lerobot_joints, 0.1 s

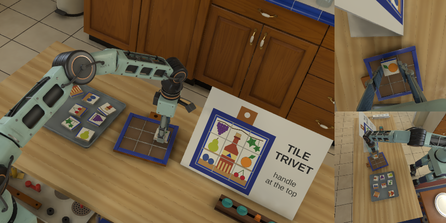R joints -6 68 -41 56 40 67 41, 673 -139 63, 0 -1 -100, -95 -32 1, 51. Torso joints 420. Base. Camera -316 -600 1223, 65 30 -70, 54 -83 14
{"j1.pos": -5.8, "j2.pos": 68.4, "j3.pos": -40.6, "j4.pos": 56.3, "j5.pos": 40.1, "j6.pos": 67.3, "j7.pos": 41.5, "grip.pos": 37, "t1.pos": 420.3, "forward.pos": 0.0, "left.pos": 0.0, "turn_left.pos": 0.0}

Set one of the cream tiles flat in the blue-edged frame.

{"j1.pos": -5.8, "j2.pos": 68.5, "j3.pos": -40.5, "j4.pos": 56.6, "j5.pos": 40.1, "j6.pos": 66.9, "j7.pos": 41.3, "grip.pos": 34, "t1.pos": 420.4, "forward.pos": -0.1, "left.pos": -0.3, "turn_left.pos": 0.0}
